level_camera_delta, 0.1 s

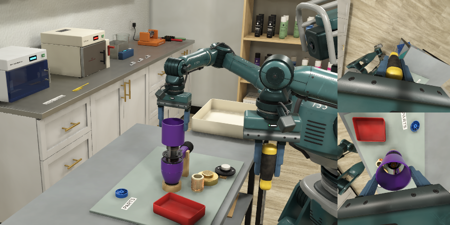R 26 544 1412, -1 100 0, -93 -1 37, 82. L 214 407 811, 0 100 -1, -99 0 16, 29. Base. Camera 1622, 1 33 94, 100 -2 0

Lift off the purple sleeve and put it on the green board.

R513475488500500500494 L500500500500500500472
